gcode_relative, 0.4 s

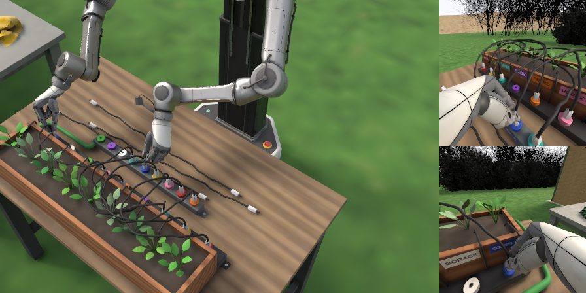R 795 -207 90, 34 41 -85, 77 -64 0, 0, tips 17 41 135, 21 58 137, 7 48 70, -11 46 62. L 694 155 89, 46 -26 -85, -50 -87 0, 0, tips 17 -41 135, 19 -57 136, 7 -48 73, -11 -45 64. Base. Camera 1334 932 1340, -52 -38 -77, -61 79 2

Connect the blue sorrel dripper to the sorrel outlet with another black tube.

T1 G91 G1 X-2.4 Y-1.8 Z4.7 A0.0 B0.0 C0.0 S14.8
T1 M100 (thumb) -2.3 -23.2 3.0
T1 M100 (index) -4.0 23.9 3.6
T1 M100 (middle) 0.0 -0.2 5.6
T1 M100 (ring) 0.1 -1.3 6.4
T2 G91 G1 X-2.2 Y1.9 Z4.0 A0.0 B0.0 C0.0 S14.7
T2 M100 (thumb) -2.6 25.3 5.1
T2 M100 (index) -3.6 -27.5 5.1
T2 M100 (middle) 0.0 0.3 4.6
T2 M100 (ring) 0.0 1.1 4.7
